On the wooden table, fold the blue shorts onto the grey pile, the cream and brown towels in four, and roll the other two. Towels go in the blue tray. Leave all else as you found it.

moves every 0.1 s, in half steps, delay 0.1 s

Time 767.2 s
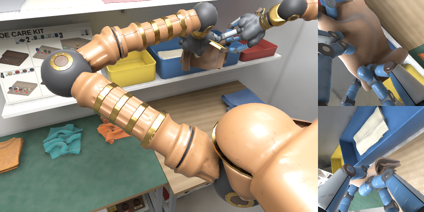C539 R577593477445565552524572435009t500489678i479501641m496518678r437500679e719559440 L539593463505566575524572435009t500498671i562500679m499470680r521500641e450562352

hold
hold
hold
hold
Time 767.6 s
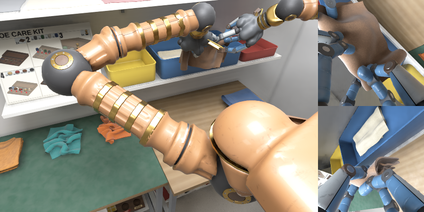C539 R576594478445565551524572435009t500489678i479501641m496518678r437500679e719559440 L538594464505566575524572435009t500498671i562500679m499470680r521500641e450563353

hold
hold
hold
hold
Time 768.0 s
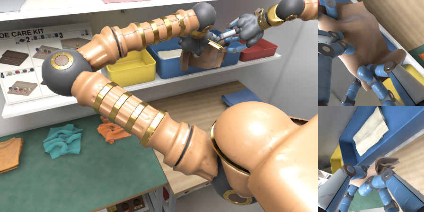C539 R576594478445566551524572435009t500489678i479501641m496518678r437500679e719559440 L538594464505566575524572435009t500498671i562500679m499470680r521500641e450563353

hold
hold
hold
hold
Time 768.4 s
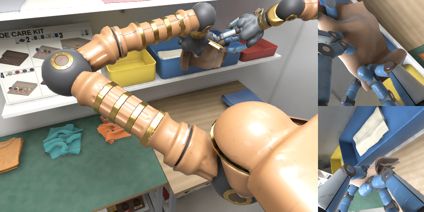C539 R576594478445565551524572435009t500489678i479501641m496518678r437500679e719559440 L538594464505566575524572435009t500498671i562500679m499470680r521500641e450563353

hold
hold
hold
hold
R497492520511500503500 L497490520511500503500
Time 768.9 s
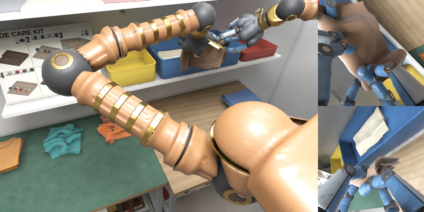C539 R576594478445565551524572435009t500489678i479501641m496518678r437500679e719559440 L538594464505566575524572435009t500498671i562500679m499470680r521500641e450563353

R491484542523500509500 L491484542521500507500
R489482549525500512500 L489484549525500509500
R492484549527502510500 L489484549527500510500e501516516
R491490545523502509500 L490490544523500509500e503516517
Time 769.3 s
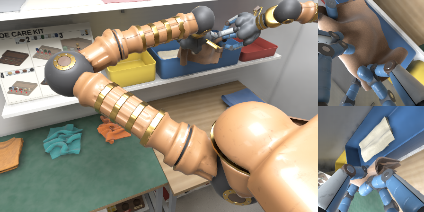C539 R575591486442556559521580444009t500489678i479501641m496518678r437500679e719563441 L537591472503557582520580444009t500498671i562500679m499470680r521500641e450565355

R490496538517500506500 L490496538517500506500e501522518
R490502538514500506500 L488502537516500504500e500526517
R488504539514500506500 L487502538516500504500e501528518
R488504539514500506500 L488502539516500504500e500530520
